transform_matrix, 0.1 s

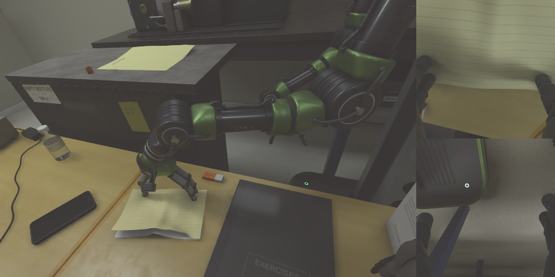R 274 -69 587, -11 -8 -99, 99 -5 -10, 126, tips 0 -75 146, 12 74 147, -12 74 147. L 542 464 776, 0 0 -100, 96 28 0, 123, tips 0 71 146, 12 -70 147, -12 -69 147. Camera 251 729 1219, 38 -70 -60, -91 -38 -13
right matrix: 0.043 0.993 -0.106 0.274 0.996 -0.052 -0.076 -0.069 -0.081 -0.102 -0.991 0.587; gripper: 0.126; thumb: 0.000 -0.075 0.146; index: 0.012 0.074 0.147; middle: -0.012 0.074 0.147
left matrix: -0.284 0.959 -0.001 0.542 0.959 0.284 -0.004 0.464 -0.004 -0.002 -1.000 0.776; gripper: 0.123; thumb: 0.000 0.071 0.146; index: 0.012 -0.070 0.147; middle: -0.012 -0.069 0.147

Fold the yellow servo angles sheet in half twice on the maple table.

right matrix: 0.043 0.993 -0.106 0.275 0.996 -0.052 -0.077 -0.069 -0.082 -0.102 -0.991 0.587
left matrix: -0.285 0.959 -0.006 0.542 0.959 0.285 -0.005 0.464 -0.004 -0.007 -1.000 0.775; gripper: 0.102; thumb: 0.000 0.058 0.149; index: 0.012 -0.060 0.150; middle: -0.012 -0.060 0.149
